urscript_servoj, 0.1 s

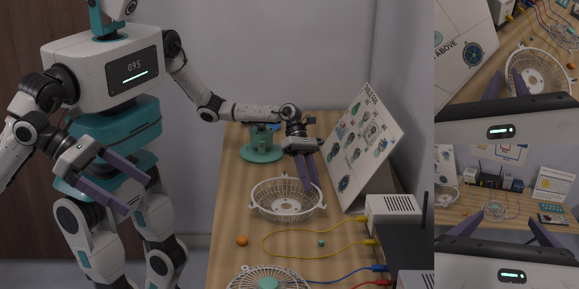R joints -9 47 38 140 -108 80 -4, 432 -326 321, 77 31 -55, 42 -90 9, 128. L joints 9 28 5 86 -117 66 -23, 555 311 36, 56 -48 -68, -32 -88 36, 34. Torso joints 388. Base. Camera 1150 -987 917, -53 72 -45, 82 57 -5
servoj([-0.1548, 0.8159, 0.6714, 2.4463, -1.8854, 1.4030, -0.0665]) # right
rq_move(0) # right
servoj([0.1618, 0.4943, 0.0913, 1.4984, -2.0407, 1.1561, -0.4065]) # left
rq_move(188) # left
set_torso([0.388])
set_base([0.000, 0.000, 0.0000])

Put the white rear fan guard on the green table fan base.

servoj([0.1606, 0.4935, 0.0917, 1.4999, -2.0427, 1.1546, -0.4035]) # left
rq_move(255) # left
